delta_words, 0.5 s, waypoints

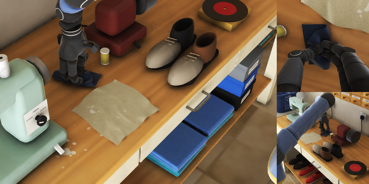R -165 1006 1098, 1 100 3, -40 3 -92, 0, tips 0 -10 175, 15 6 177, -15 6 177. Camera 1028, 2 70 72, 100 -3 0

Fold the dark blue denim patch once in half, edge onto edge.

R down 5 near 1 tipaway 0 open 22t500476502i500505502m500505501
